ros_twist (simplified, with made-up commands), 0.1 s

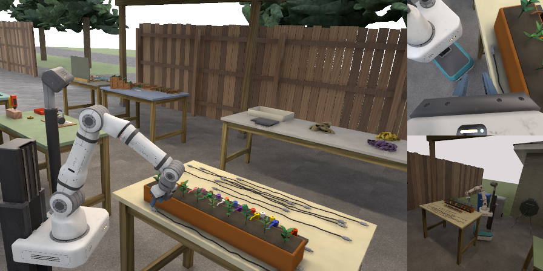R 440 52 134, -39 34 -86, 62 78 3, 34. Base. Camera 722 -1124 816, -7 95 -29, 99 10 6

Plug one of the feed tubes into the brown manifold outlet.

twist: {linear: {x: 0.020, y: 0.141, z: -0.095}, angular: {x: 0.39, y: 0.35, z: -0.55}}
gripper: {position: 0.034}
cmd_vel: {linear: {x: 0.000, y: 0.000}, angular: {z: 0.00}}
